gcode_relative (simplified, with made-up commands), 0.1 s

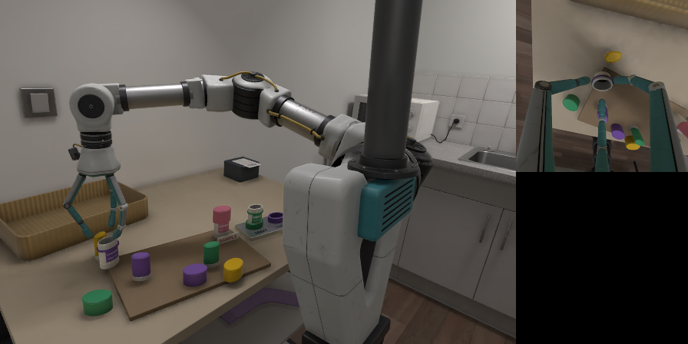R 554 151 107, 0 0 -100, -25 -97 0, 53, tips 0 -33 199, 29 17 199, -28 16 199. Camera -140 418 497, 62 -71 -32, -74 -67 6

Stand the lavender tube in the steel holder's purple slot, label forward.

G91 G1 X0.2 Y-0.3 Z-3.4 A0.0 B0.0 C0.0 S52.7
